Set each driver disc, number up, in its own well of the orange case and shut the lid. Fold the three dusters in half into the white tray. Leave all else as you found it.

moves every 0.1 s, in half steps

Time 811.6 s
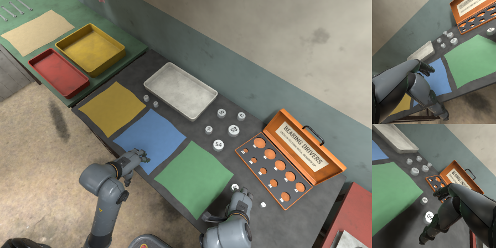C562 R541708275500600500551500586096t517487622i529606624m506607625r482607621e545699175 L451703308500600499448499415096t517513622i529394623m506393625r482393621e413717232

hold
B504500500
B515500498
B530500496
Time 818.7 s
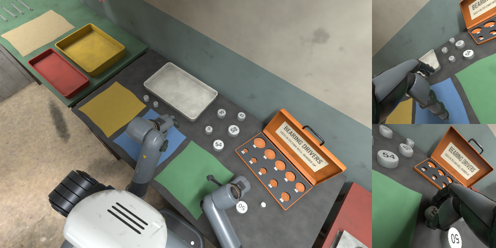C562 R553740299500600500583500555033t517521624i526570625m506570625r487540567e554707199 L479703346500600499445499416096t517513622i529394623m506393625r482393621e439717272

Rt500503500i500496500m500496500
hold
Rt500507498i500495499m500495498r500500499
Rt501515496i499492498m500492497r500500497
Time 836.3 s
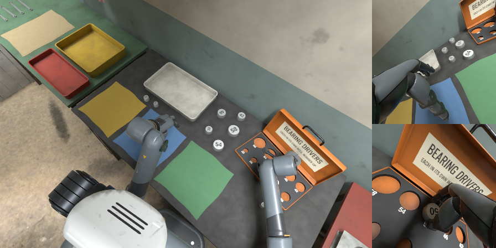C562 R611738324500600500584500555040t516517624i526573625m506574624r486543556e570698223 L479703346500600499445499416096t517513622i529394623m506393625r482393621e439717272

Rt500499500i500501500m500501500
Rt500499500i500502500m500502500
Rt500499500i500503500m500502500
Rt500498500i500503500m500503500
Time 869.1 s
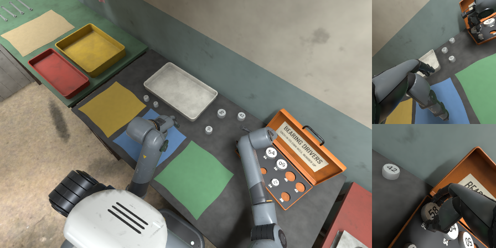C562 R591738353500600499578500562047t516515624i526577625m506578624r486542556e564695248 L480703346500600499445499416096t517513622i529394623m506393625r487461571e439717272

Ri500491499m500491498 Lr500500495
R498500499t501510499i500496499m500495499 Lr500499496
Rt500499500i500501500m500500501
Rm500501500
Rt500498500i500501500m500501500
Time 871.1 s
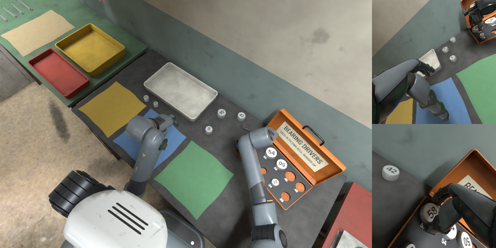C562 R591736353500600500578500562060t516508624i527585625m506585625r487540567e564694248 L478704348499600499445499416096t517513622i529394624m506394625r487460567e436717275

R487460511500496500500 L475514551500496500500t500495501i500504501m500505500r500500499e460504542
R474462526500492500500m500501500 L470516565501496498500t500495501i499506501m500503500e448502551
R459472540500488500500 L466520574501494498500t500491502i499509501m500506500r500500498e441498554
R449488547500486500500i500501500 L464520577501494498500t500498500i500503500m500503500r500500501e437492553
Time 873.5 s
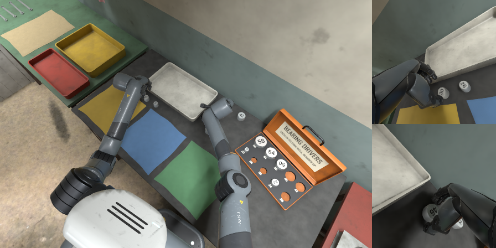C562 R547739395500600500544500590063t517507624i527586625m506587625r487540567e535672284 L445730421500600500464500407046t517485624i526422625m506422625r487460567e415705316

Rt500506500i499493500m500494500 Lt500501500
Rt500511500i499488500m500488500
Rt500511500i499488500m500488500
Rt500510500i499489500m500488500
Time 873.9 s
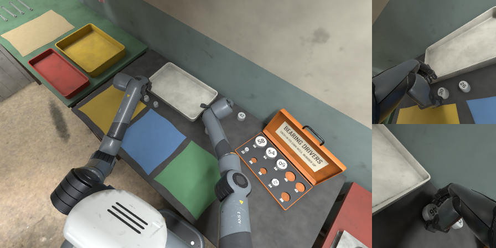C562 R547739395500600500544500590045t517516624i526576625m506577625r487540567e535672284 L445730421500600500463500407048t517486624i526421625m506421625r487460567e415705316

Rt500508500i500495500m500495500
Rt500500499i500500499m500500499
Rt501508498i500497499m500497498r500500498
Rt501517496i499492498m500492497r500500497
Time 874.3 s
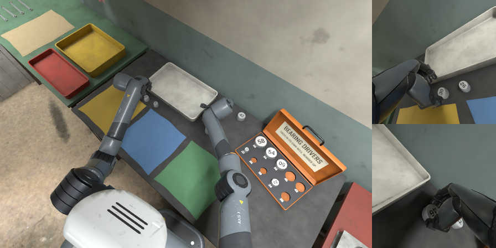C562 R547739395500600500545500590037t517520623i526573624m506573624r487540566e535672284 L445730421500600500463500407048t517486624i526421625m506421625r487460567e415705316

Rt502520495i499490498m500490497
Rt501521495i499488498m500488497r500500497
Rt502521495i499488498r500500497
hold
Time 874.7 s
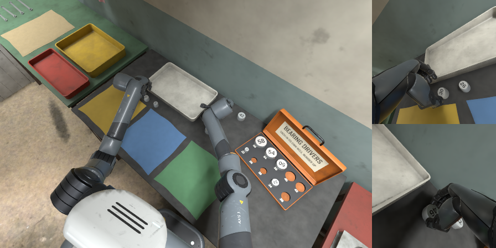C562 R547739395500600500544500590035t517521623i526571624m506572624r487540562e535672284 L445730421500600500463500407048t517486624i526421625m506421625r487460567e415705316

Rr500500497
Rt502522495
hold
R500494500r500501497
R500488500
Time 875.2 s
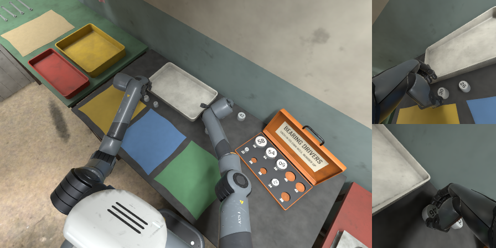C562 R547738395500600500544500590034t517521623i526571624m506572624r487541558e535672284 L445730421500600500463500407048t517486624i526421625m506421625r487460567e415705316

R500474500e532494493
R500460497e544490490
R511454481500502500500r500501499
R524458460500508500500
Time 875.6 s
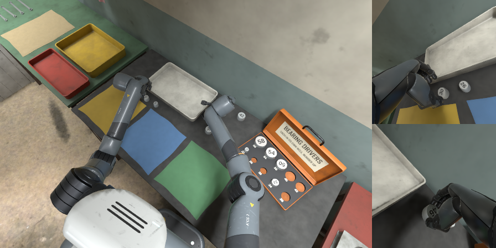C562 R549730392500600500546500589034t517521623i526571624m506572624r487542557e544671282 L445730421500600500464500407048t517486624i526421625m506421625r487460567e415705316

R537472443500512500500
R544486433500512500500
R547496428499514502500
R547498428499514502500
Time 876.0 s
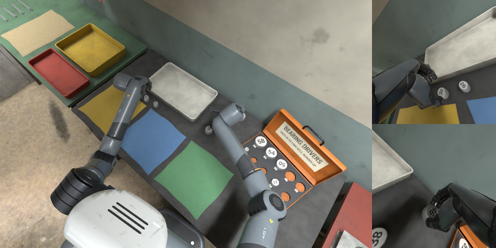C562 R558727378500600501554499584034t517521623i526571624m506572624r486542556e560677270 L445730421500600500463500407048t517486624i526421625m506421625r487460567e415705316

R547498428500514500500
R544500428500514500500
R546500430499514502500
R547500428497514500500
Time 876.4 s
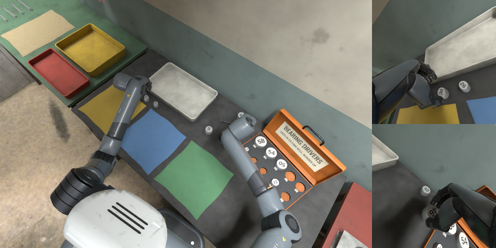C562 R568727362500600501562499578034t517521623i526571624m506572624r486542556e570682256 L445730421500600500463500407048t517486624i526421625m506421625r487460567e415705316

R550498430497514500500
R549500432499514502500
R552500434500514500500
R555502434498514499500
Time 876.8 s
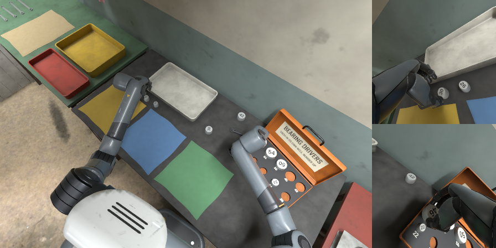C562 R578727347500600501570499571034t517521623i526571624m506572624r486542556e576685242 L445730421500600500463500407048t517486624i526421625m506421625r487460567e415705316

R556500437497512500500e525494442
R557500438499510502500e525490442
R561500440500510500500e522490442
R562502441500510500500e518488444
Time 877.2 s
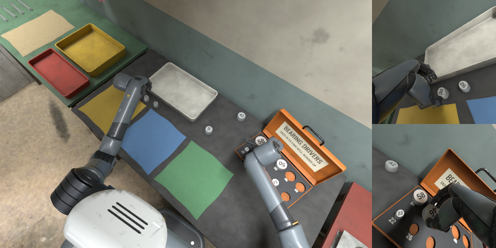C562 R591727334500600500576499566034t517521623i526571624m506572624r486542556e581683229 L445730421500600500463500407048t517486624i526421625m506421625r487460567e415706316

R563502444500508500500
R564502445500508500500
R565500448499508502500
R566502449497508500500
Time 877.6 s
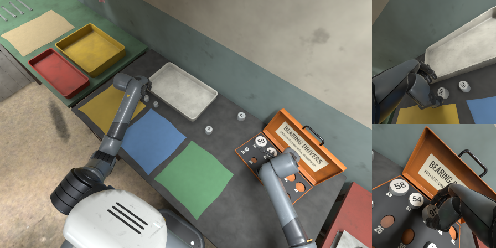C562 R605727322500600500579500561034t517521623i526571624m506572624r486542556e584680217 L445730421500600500463500407048t517486624i526421625m506421625r487460567e415705316

R565502448498510499500
R565504448500510500500e509478457
R553512457500508500500
R533528472
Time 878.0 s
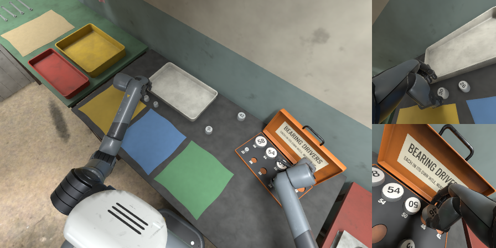C562 R617729312500600500583500556034t517521623i526571624m506572624r486542556e586677209 L445730421500600500463500407048t517486624i526421625m506421625r487460567e415706316

R517530487
R504524498
R499512502
R498504499
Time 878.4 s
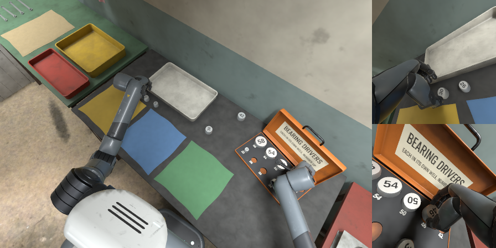C562 R619734311500600500583500556034t517521623i526571624m506572624r486542556e585678208 L445730421500600500463500407048t517486624i526421625m506421625r487460567e415706316

hold
hold
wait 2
R499500502
R499502502
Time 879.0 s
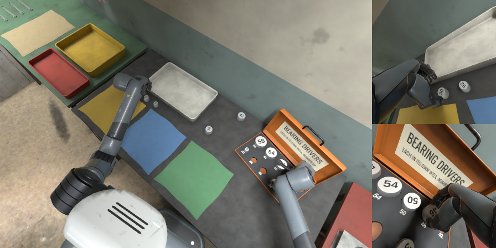C562 R619734311500600500583500556034t517521623i526571624m506572624r486542556e585678208 L445730421500600500463500407048t517486624i526421625m506421625r487460567e415705316

hold
R500504500
R500504500
R498504499
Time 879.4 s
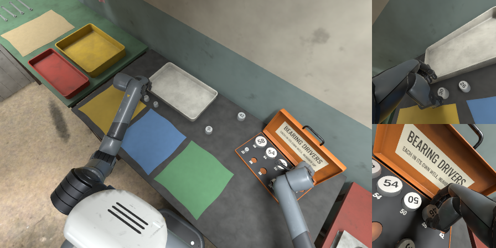C562 R619735311500600500583500556034t517521623i526571624m506572624r486542556e585679208 L445730421500600500463500407048t517486624i526421625m506421625r487460567e415705316

R498504499
R500504500
R500504500
R500504500
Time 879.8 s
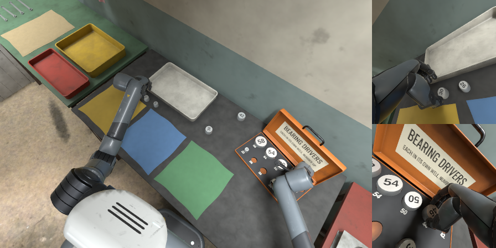C562 R619736311500600500583500556034t517521623i526571624m506572624r486542556e584679208 L445730421500600500463500407048t517486624i526421625m506421625r487460567e415705316

R500504500
R500504500
R498504499
R498504499
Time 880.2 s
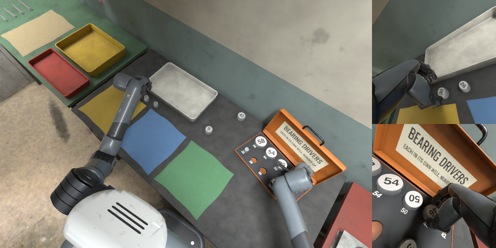C562 R619737311500600500583500556034t517521623i526571624m506572624r486542556e584679208 L445730421500600500463500407048t517486624i526421625m506421625r487460567e415705316

R500506500
hold
R500500500
hold
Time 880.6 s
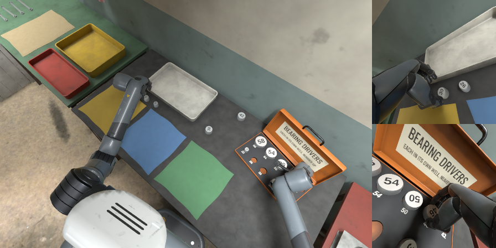C562 R619737311500600500583500556034t517521623i526571624m506572624r486542556e584680208 L445730421500600500463500407048t517486624i526421625m506421625r487460567e415705316

R500500500
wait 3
Rt501514497i499492498m500493498
Rt500503500i500498500m500498500
Rt500499500i500501500m500501500
Rt500499500i500502500m500502500
Rt500499500i500502500m500502500
Rt500498500i500502500m500502500
Rt500495500i501505500m500505500r500499502
Rt500496500r500499505
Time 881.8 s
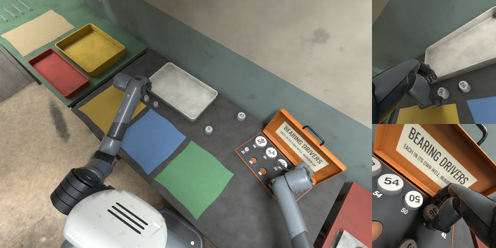C562 R619737311500600500583500556042t517517623i526575625m506576624r487542557e584680208 L445730421500600500463500407048t517486624i526421625m506421625r487460567e415706316

Rt500498500m500503500r500498508
hold
Rr500499505
Rr500500503
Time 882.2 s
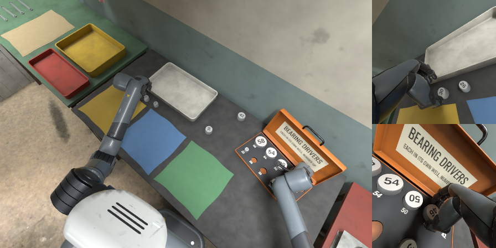C562 R619737311500600500583500556047t517515623i526578625m506579624r487540565e584680208 L445730421500600500463500407048t517486624i526421625m506421625r487460567e415705316

hold
hold
R500494500
R500484500
R498468499
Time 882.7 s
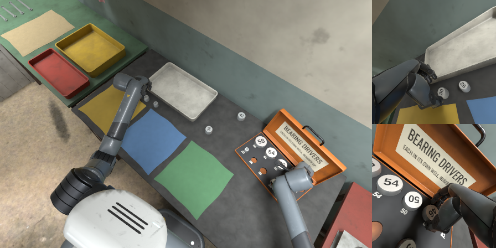C562 R619736311500600500583500556047t517515623i526578625m506579624r487540566e584679208 L445730421500600500463500407048t517486624i526421625m506421625r487460567e415705316

R494458505
R478462524500498500500
R458472544500494500500i500501500
R447486556500492500500
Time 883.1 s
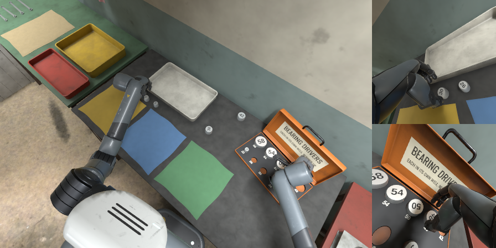C562 R614728316500600500582500557047t517515623i526578625m506579624r487540566e585678212 L445730421500600500463500407048t517486624i526421625m506421625r487460567e415705316

R445494559500490500500
R443498558500490500500e493512551
R445498556500492500500t500499500m500501500e493508551
R443498558500492500500
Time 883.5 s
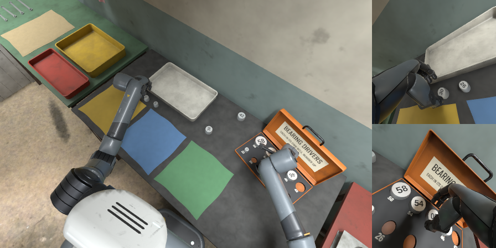C562 R602727329500600500578500563048t517515623i526579625m506579624r487540566e584681223 L445730421500600500464500407048t517486624i526421625m506421625r487460567e415705316

R443498558500492500500
R443498558501492498500
R445500559501492498500i500501500
R447498560500490500500
